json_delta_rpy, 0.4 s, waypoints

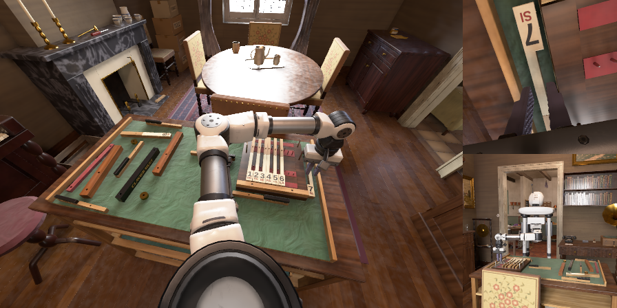R 632 -318 48, 0 0 -100, 22 98 0, 18. Base. Head -1 47. Camera 249 -1 573, 68 -1 -74, -2 -100 0

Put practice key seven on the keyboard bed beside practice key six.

{"arm": {"position": {"x": 0.1, "y": 0.0, "z": -14.1}, "rotation": {"roll": 0.0, "pitch": -0.3, "yaw": -0.1}}, "base": {"forward": 0.1, "left": 0.4, "turn_left": 0.0}, "head": {"pan": 0.1, "tilt": -0.1}}
